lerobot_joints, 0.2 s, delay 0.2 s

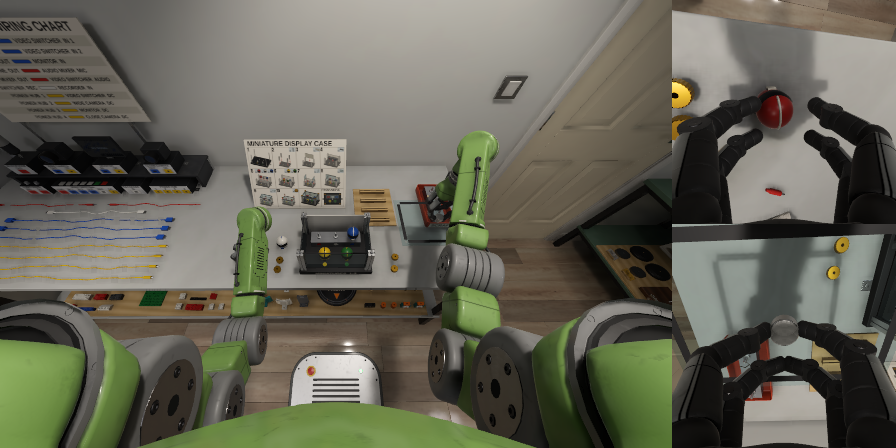R joints 17 12 65 33 56 -143 -51, 568 -346 222, 0 0 -100, 0 100 0, 20, tips 18 -17 145, 18 19 146, -18 5 141, -18 -4 141. L joints 5 -6 34 74 116 125 40, 476 319 59, -2 35 -94, -5 94 35, 43, tips 19 30 147, 18 -30 147, -18 -30 146, -18 30 146. Torso joints 782. Base. Head 0 55. Camera 106 -1 818, 57 0 -82, 0 -100 0
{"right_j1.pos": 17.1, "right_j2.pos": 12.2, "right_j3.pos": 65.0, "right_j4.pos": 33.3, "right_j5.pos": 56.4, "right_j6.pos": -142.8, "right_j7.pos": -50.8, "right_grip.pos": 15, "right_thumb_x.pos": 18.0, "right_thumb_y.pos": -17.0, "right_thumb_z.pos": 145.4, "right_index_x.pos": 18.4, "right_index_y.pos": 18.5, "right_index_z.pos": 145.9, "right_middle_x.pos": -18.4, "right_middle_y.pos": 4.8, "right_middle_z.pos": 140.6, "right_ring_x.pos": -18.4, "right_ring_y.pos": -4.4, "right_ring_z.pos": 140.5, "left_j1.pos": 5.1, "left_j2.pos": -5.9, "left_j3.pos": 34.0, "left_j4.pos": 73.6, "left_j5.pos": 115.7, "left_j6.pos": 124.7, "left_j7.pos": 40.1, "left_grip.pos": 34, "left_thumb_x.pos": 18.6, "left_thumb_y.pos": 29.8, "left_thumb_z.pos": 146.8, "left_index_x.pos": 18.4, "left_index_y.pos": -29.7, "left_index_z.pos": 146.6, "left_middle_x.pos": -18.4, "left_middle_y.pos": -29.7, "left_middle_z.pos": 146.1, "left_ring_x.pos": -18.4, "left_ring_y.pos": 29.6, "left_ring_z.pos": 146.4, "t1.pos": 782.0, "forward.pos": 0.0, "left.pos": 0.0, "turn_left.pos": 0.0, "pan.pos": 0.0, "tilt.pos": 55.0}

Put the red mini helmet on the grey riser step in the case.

{"right_j1.pos": 17.1, "right_j2.pos": 12.2, "right_j3.pos": 65.3, "right_j4.pos": 33.1, "right_j5.pos": 56.5, "right_j6.pos": -143.1, "right_j7.pos": -50.6, "right_grip.pos": 4, "right_thumb_x.pos": 18.1, "right_thumb_y.pos": 18.0, "right_thumb_z.pos": 125.3, "right_index_x.pos": 19.4, "right_index_y.pos": -31.4, "right_index_z.pos": 108.9, "right_middle_x.pos": -18.4, "right_middle_y.pos": -27.7, "right_middle_z.pos": 116.5, "right_ring_x.pos": -18.4, "right_ring_y.pos": 28.2, "right_ring_z.pos": 116.4, "left_j1.pos": 5.0, "left_j2.pos": -4.1, "left_j3.pos": 28.8, "left_j4.pos": 72.1, "left_j5.pos": 120.1, "left_j6.pos": 117.5, "left_j7.pos": 46.2, "left_grip.pos": 34, "left_thumb_x.pos": 18.6, "left_thumb_y.pos": 29.4, "left_thumb_z.pos": 146.8, "left_index_x.pos": 18.4, "left_index_y.pos": -29.1, "left_index_z.pos": 146.5, "left_middle_x.pos": -18.4, "left_middle_y.pos": -29.2, "left_middle_z.pos": 146.1, "left_ring_x.pos": -18.4, "left_ring_y.pos": 29.4, "left_ring_z.pos": 146.3, "t1.pos": 782.2, "forward.pos": 0.1, "left.pos": 0.0, "turn_left.pos": 0.0, "pan.pos": -0.2, "tilt.pos": 55.0}
